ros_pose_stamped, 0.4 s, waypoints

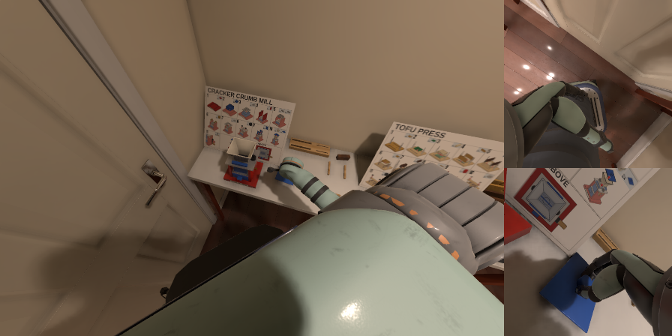R 339 -382 874, -1 0 -100, 63 -78 0, 15, tips 13 25 104, 17 53 105, 3 53 105. L 160 205 618, 53 -68 -51, 27 -43 86, 81, tips 13 10 103, 18 -89 104, 3 -90 105. Base. Head -29 57. Camera 52 -34 1562, 47 -26 -84, -48 -88 0
right_pose: {position: {x: 0.3391, y: -0.3820, z: 0.8736}, orientation: {x: -0.943, y: -0.333, z: 0.003, w: 0.001}}
right_gripper: {position: 0.0148}
right_thumb: {thumb_x: 0.0127, thumb_y: 0.0253, thumb_z: 0.1040}
right_index: {index_x: 0.0174, index_y: 0.0528, index_z: 0.1047}
right_middle: {middle_x: 0.0034, middle_y: 0.0526, middle_z: 0.1049}
left_pose: {position: {x: 0.1602, y: 0.2048, z: 0.6178}, orientation: {x: 0.828, y: 0.260, z: 0.176, w: 0.464}}
left_gripper: {position: 0.0806}
left_thumb: {thumb_x: 0.0127, thumb_y: 0.0104, thumb_z: 0.1033}
left_index: {index_x: 0.0178, index_y: -0.0891, index_z: 0.1042}
left_middle: {middle_x: 0.0034, middle_y: -0.0896, middle_z: 0.1052}
base: {forward: 0.0000, left: 0.0000, turn_left: 0.000}
head: {pan: -0.499, tilt: 0.999}

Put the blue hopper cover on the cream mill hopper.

right_pose: {position: {x: 0.3531, y: -0.3858, z: 0.9333}, orientation: {x: -0.918, y: -0.396, z: 0.002, w: 0.001}}
right_gripper: {position: 0.0000}
right_thumb: {thumb_x: 0.0136, thumb_y: 0.0380, thumb_z: 0.1002}
right_index: {index_x: 0.0170, index_y: 0.0449, index_z: 0.1020}
right_middle: {middle_x: 0.0033, middle_y: 0.0472, middle_z: 0.1032}
left_pose: {position: {x: 0.1602, y: 0.2046, z: 0.6178}, orientation: {x: 0.828, y: 0.260, z: 0.176, w: 0.464}}
left_thumb: {thumb_x: 0.0127, thumb_y: 0.0103, thumb_z: 0.1033}
base: {forward: -0.0001, left: -0.0001, turn_left: 0.000}
